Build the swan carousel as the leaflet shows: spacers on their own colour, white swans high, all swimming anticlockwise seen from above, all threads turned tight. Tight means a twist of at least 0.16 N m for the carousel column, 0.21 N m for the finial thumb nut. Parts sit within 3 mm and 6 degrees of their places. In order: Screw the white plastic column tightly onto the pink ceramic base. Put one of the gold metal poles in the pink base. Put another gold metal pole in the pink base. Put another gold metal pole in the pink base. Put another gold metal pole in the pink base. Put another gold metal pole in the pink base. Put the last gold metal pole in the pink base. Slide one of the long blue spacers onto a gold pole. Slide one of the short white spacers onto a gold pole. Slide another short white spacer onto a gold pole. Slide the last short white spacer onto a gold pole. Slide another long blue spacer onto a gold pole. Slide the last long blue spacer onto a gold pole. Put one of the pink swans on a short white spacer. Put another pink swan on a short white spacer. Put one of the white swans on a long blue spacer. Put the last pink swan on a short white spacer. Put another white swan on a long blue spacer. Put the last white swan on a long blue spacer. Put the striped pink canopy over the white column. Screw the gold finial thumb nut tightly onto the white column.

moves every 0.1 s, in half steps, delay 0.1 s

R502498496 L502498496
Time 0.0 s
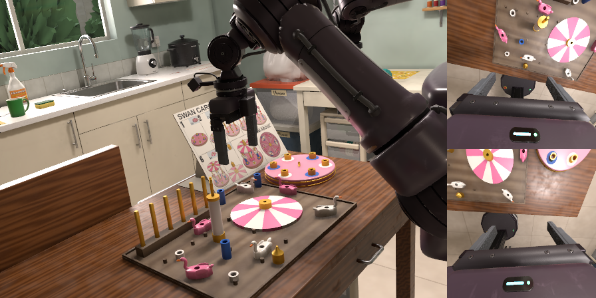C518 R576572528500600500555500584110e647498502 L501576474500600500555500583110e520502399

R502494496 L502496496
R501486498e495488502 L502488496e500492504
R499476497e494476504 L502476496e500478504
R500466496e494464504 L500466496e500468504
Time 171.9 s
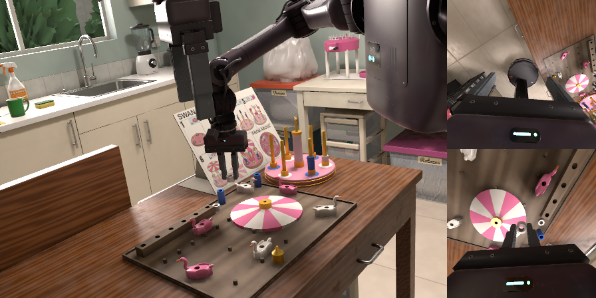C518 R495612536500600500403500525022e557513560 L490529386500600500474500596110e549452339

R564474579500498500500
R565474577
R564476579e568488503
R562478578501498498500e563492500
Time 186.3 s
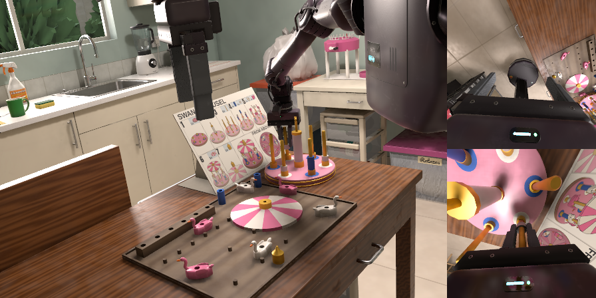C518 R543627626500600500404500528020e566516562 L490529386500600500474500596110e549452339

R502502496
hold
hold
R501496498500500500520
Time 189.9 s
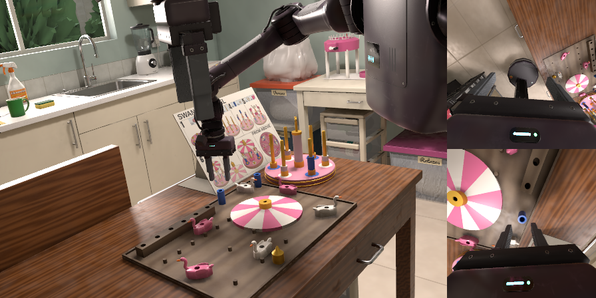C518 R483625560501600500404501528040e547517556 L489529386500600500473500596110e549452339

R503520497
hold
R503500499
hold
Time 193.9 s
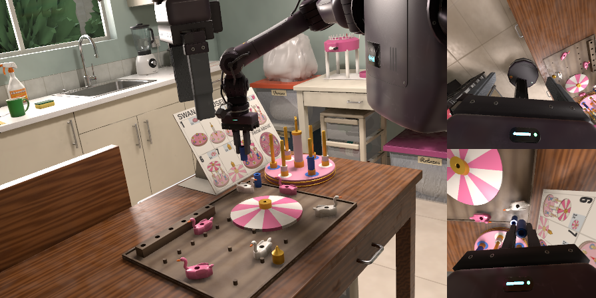C518 R507610586499600500419500559022e571509563 L490529386500600500473500596110e549452339

R568454570501526498500
R568456570501526498500
R565460567500524500500
R556468558500522500500
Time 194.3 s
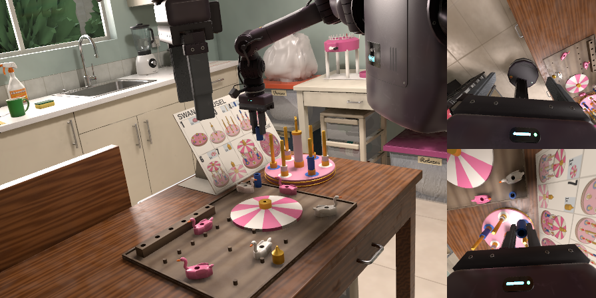C518 R521602600500600500431500572022e578507563 L490529386500600500473500596110e549452339

R544476545500516500500
R526484526500510500500
R515492511e497508501
R506502502
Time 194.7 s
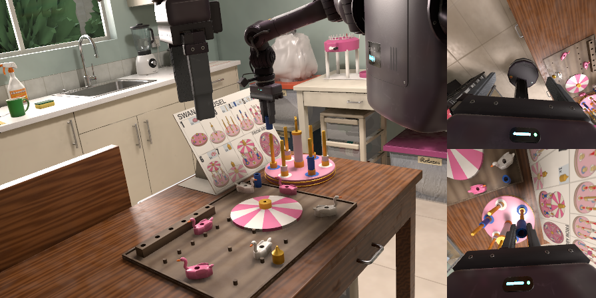C518 R528597609500600499439500579022e582506563 L490529386500600500474500596110e549452339

R503508499
R503506497
hold
hold
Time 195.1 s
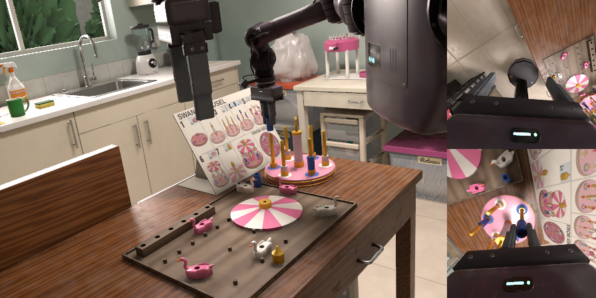C518 R529599609500600500439500579022e582507563 L490529386500600500473500596110e549453339

hold
R501506498
R501514498502502501500
R501518498
R503518499500500500500
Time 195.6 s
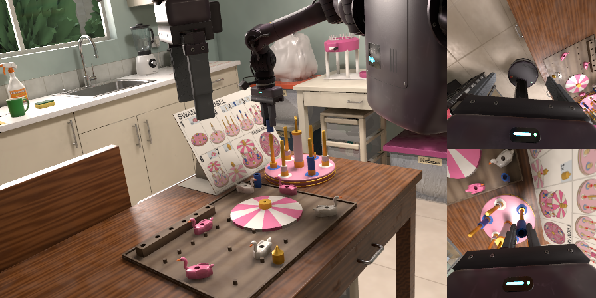C518 R529601609500600500439500579022e581507563 L490529386500600500473500596110e549453339

R501518498
R502520496
R502530496
R503540497
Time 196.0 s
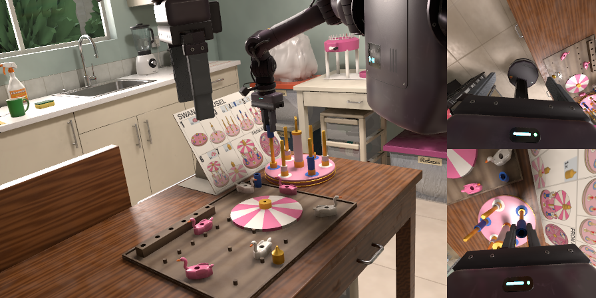C518 R529606609500600500439500579022e579508563 L490529386500600500473500596110e549453339

R503548499
R501554498
R503554499
R503550499
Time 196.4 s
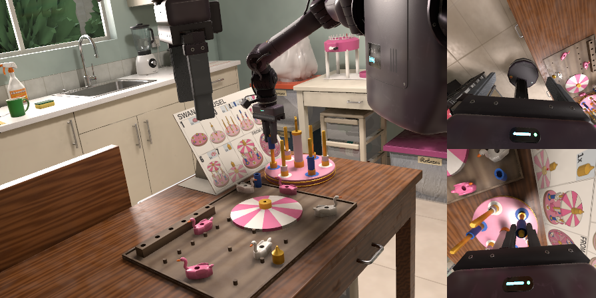C518 R529617609500600500439500579022e574510563 L490529386500600500473500596110e549453339

R503542497
R503532497
R503518499
R501508498
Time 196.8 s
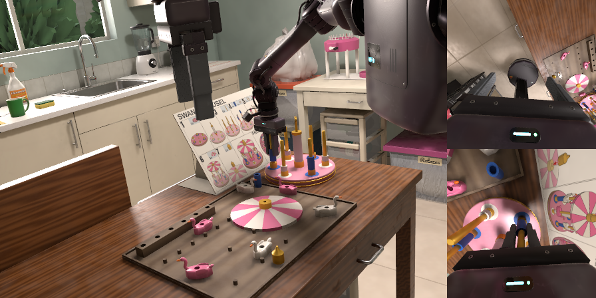C518 R529627609500600500439500580022e569512562 L490529386500600500474500596110e549453339

hold
hold
R503498499500500500519
hold
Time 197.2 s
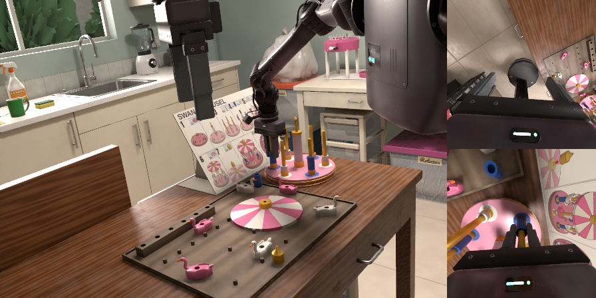C518 R529628609500600500439500579022e568513562 L490529386500600500473500596110e549453339

hold
hold
hold
hold
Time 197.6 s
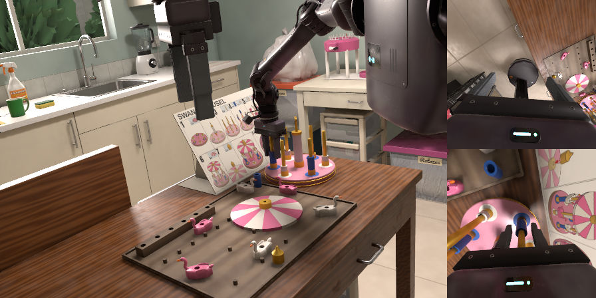C518 R529628609500600500439500579041e568513562 L490529386500600500473500596110e549453339

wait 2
R502486496
R498478495
R487476486
R475482472500498500500
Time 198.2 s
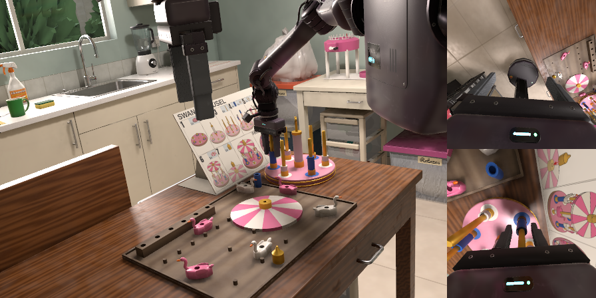C518 R528626609500600500439500580041e569512562 L490529386500600500474500596110e549453339

R460488455502496501500
R452494439500494500500
R455500427500494500500
R463504424500494500500
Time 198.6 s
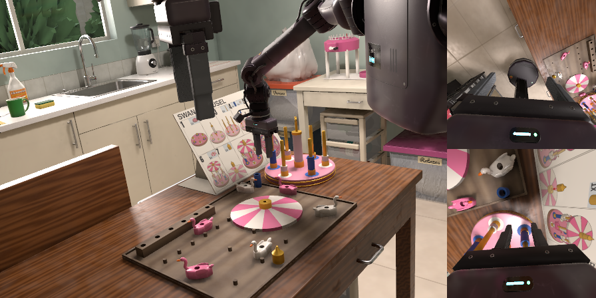C518 R520624600500600500437500578041e570512562 L490529386500600500473500596110e549453339

R477506432
R487510444500496500500
R493512465
R497512481
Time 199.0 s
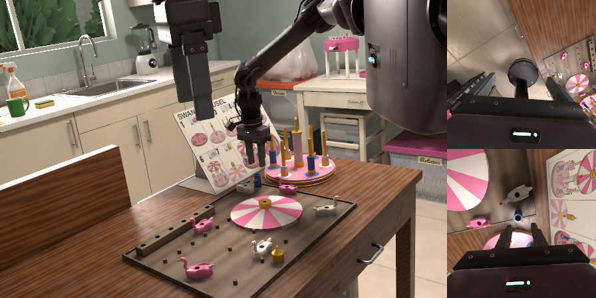C518 R513626585500600501434500575041e569512562 L490529386500600500473500596110e549453339

R500514494
R503512497
R503506499
hold
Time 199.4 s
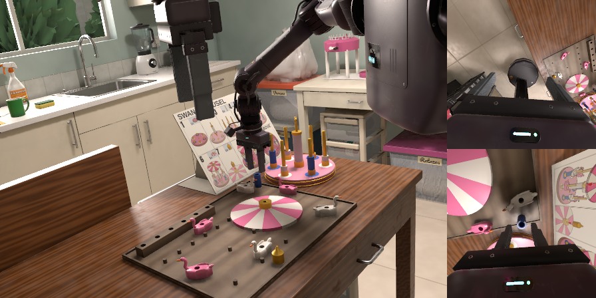C518 R513629583500600500434500575041e567512562 L490529386500600500474500596110e549453339

hold
hold
R503506499
R503516499499500502500
R503530499
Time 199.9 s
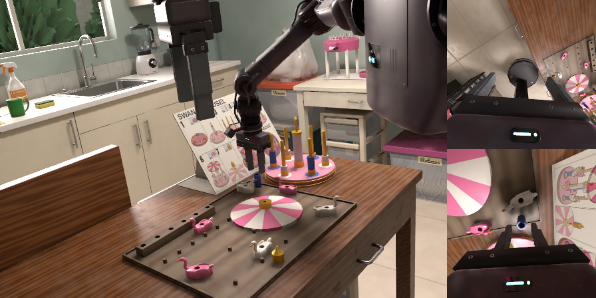C518 R513630583500600500434500575041e567513562 L490529386500600500473500596110e549453339

R501536498
R501526498
R503514499
R503504497
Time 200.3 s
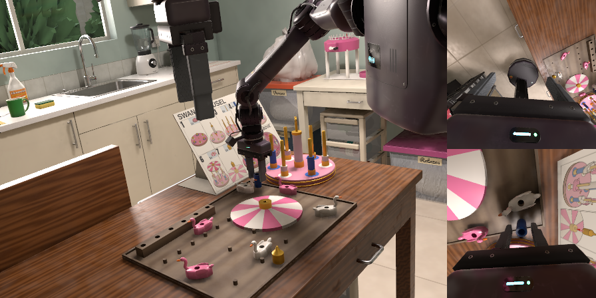C518 R513637583500600500434500575041e563515561 L490529386500600500473500596110e549453339

hold
hold
hold
R501498498500500500460
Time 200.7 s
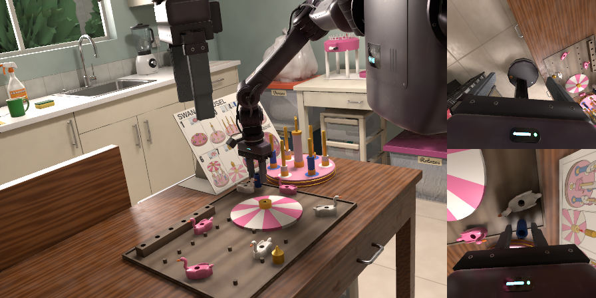C518 R513638583500600500434500575041e563516561 L490529386500600500473500596110e549453339

hold
hold
hold
hold
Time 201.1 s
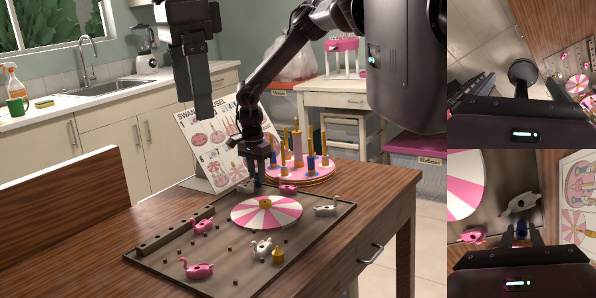C518 R513638583500600500434500575025e563516561 L490529386500600500473500596110e549453339

hold
hold
hold
R503484499
R503468499
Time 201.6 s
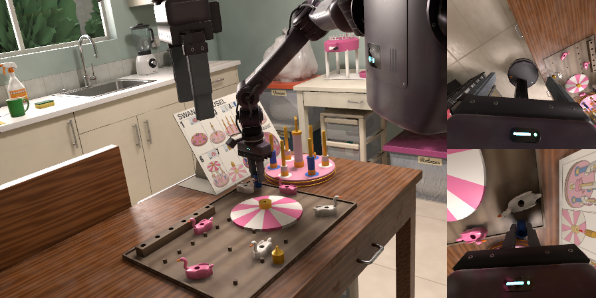C518 R513638583500600500434500575021e563516561 L490529386500600500473500596110e549453339

R503450499
R503436499
R508426501
R514420508
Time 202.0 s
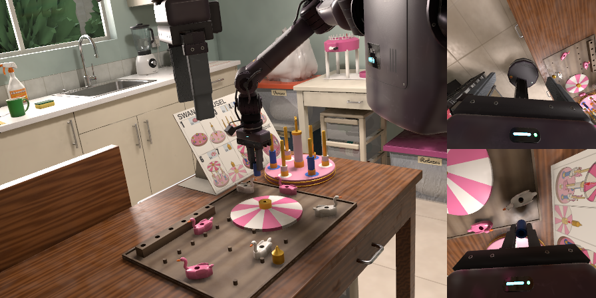C518 R513626583499600500434500575021e569512562 L490529386500600500473500596110e549453339

R532420522
R549420538
R561426552
R567434558e549492497
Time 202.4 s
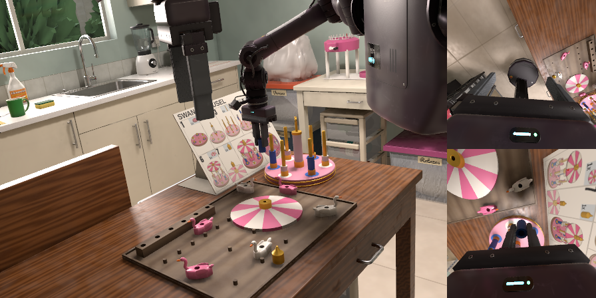C518 R521608590499600500434500575021e581507563 L490529386500600500473500596110e549453339

R564442564e536494496
R562452565e521484496
R562464565e505482498
R559474566e498488499
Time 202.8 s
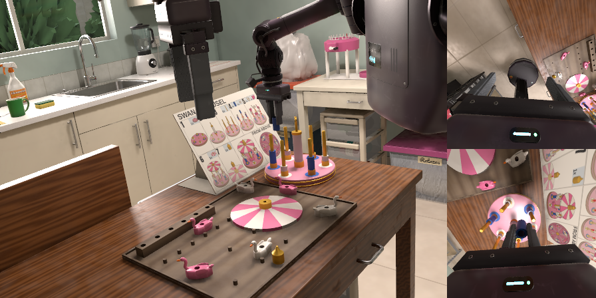C518 R535597605500600500434500575021e590503562 L490529386500600500474500596110e549453339

R562484565
R568492559
R574498546
R577502533
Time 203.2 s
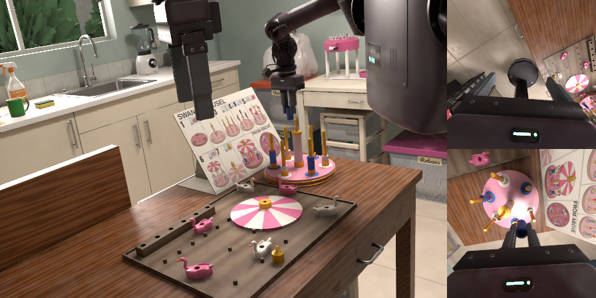C518 R549594619500600499434500575021e590501561 L490529386500600500473500596110e549453339

R572504515
R559508499
R537510494
R519512495
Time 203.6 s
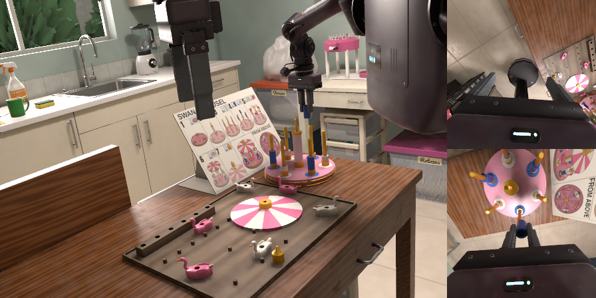C518 R564596621500600500434500575021e596499560 L490529386500600500473500596110e549453339

R506514496
R501512498
R501506498
hold
